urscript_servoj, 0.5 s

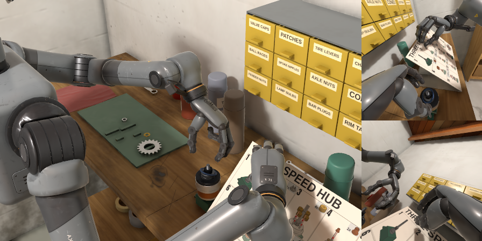R joints -10 22 41 120 109 -71 -56, 472 -359 1131, 62 55 -56, 40 39 83, 12, tips 17 32 124, 25 61 124, 6 61 124, -14 61 121. L joints 59 20 -56 101 67 -70 31, 456 -182 1070, -36 -11 -93, -53 84 11, 52, tips 17 -13 123, 27 -81 125, 6 -81 124, -13 -41 66. Torso joints 754. Base. Camera -139 -918 1780, 48 68 -54, 80 -60 -5
servoj([-0.1812, 0.3816, 0.7107, 2.0981, 1.9035, -1.2430, -0.9836]) # right
rq_move(222) # right
set_thumb([0.017, 0.032, 0.124]) # right
set_index([0.025, 0.061, 0.124]) # right
set_middle([0.006, 0.061, 0.124]) # right
set_ring([-0.014, 0.061, 0.121]) # right
servoj([1.0370, 0.3522, -0.9824, 1.7709, 1.1725, -1.2230, 0.5498]) # left
rq_move(117) # left
set_thumb([0.017, -0.013, 0.123]) # left
set_index([0.027, -0.081, 0.125]) # left
set_middle([0.006, -0.081, 0.124]) # left
set_ring([-0.013, -0.041, 0.066]) # left
set_torso([0.754])
set_base([0.000, 0.000, 0.0000])

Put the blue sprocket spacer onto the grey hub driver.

servoj([-0.1819, 0.3811, 0.7099, 2.0998, 1.9023, -1.2418, -0.9828]) # right
set_thumb([0.017, 0.032, 0.123]) # right
set_index([0.025, 0.061, 0.125]) # right
set_middle([0.006, 0.061, 0.125]) # right
servoj([1.0233, 0.3605, -0.9692, 1.7780, 1.1883, -1.2115, 0.5326]) # left
set_index([0.026, -0.081, 0.125]) # left
set_ring([-0.013, -0.040, 0.066]) # left
